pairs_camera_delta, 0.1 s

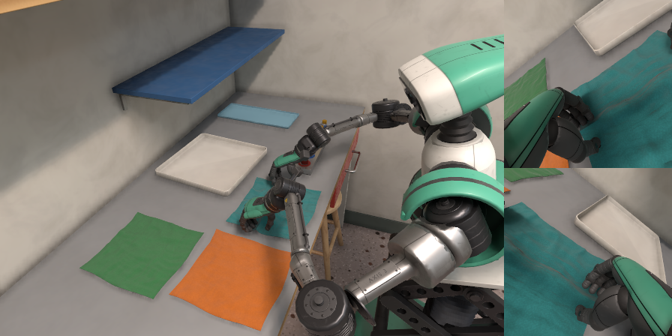R 107 60 1228, 1 88 47, -94 -16 31, 27, tips 15 25 124, 21 68 125, 4 67 125, -12 68 122, -28 70 109. L 27 170 1073, 9 76 64, 89 23 -40, 28, tips 15 -25 124, 21 -68 125, 4 -68 125, -12 -69 122, -28 -71 109. Base. Camera 760, -5 -83 -56

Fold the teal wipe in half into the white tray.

R: position x=+2 y=+3 z=+1 rotation rx=-0.2 ry=+0.4 rz=-0.4 grip=-1 thumb thumb_x=+0 thumb_y=+0 thumb_z=+0 index index_x=+0 index_y=+0 index_z=+0 middle middle_x=+0 middle_y=-4 middle_z=-1 ring ring_x=+0 ring_y=+0 ring_z=+0 little little_x=+0 little_y=-1 little_z=+0 | L: position x=+1 y=+1 z=+0 rotation rx=-0.1 ry=+0.1 rz=-0.2 grip=-1 thumb thumb_x=+0 thumb_y=+0 thumb_z=+0 index index_x=+0 index_y=-1 index_z=+0 middle middle_x=+0 middle_y=+2 middle_z=+0 ring ring_x=+0 ring_y=+0 ring_z=+0 little little_x=+0 little_y=+0 little_z=+0 | base forward=+0 left=+0 turn_left=+0.0
